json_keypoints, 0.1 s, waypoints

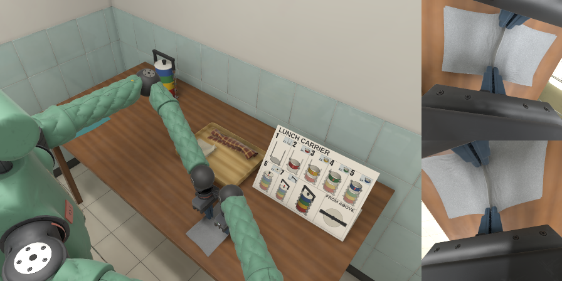R 645 -139 814, -1 4 -100, 93 37 0, 2. L 614 -48 815, 6 -14 -99, -93 -37 0, 2. Base. Camera 275 -745 1931, 33 66 -68, 89 -45 -1
{"right": {"points": [647.1, -143.5, 934.4, 635.0, -143.2, 814.5, 655.6, -135.0, 814.5]}, "left": {"points": [606.7, -31.8, 933.9, 603.5, -52.3, 815.2, 623.9, -44.1, 815.3]}, "base": [0.0, 0.0, 0.000]}

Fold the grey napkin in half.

{"right": {"points": [651.8, -142.5, 979.7, 638.1, -141.8, 859.9, 660.4, -133.1, 859.8]}, "left": {"points": [608.1, -30.5, 978.7, 603.4, -51.3, 860.0, 625.7, -42.5, 860.0]}, "base": [0.1, -0.1, -0.001]}
